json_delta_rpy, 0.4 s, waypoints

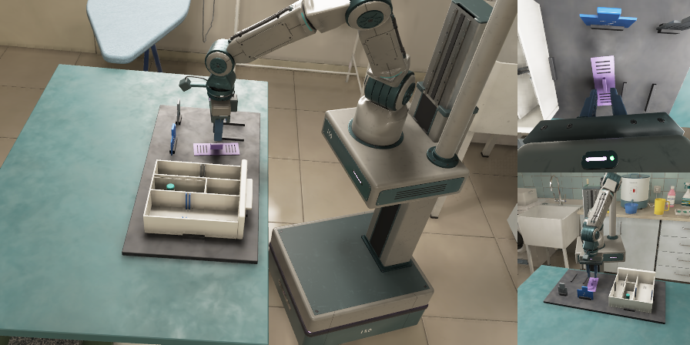R 541 -12 73, 1 0 -100, -17 -98 -1, 24. Camera 842 1052 943, -28 -69 -67, -95 30 9

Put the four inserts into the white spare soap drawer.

{"arm": {"position": {"x": 1.4, "y": -2.3, "z": -43.3}, "rotation": {"roll": 0.3, "pitch": 0.3, "yaw": -0.1}}}
